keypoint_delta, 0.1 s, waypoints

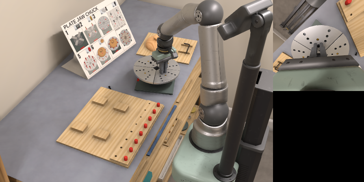R 132 1106 1458, 0 100 0, -84 0 -54, 9. Base. Camera 1205, 0 65 76, 100 0 0

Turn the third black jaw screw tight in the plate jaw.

R500500501496500478506500521
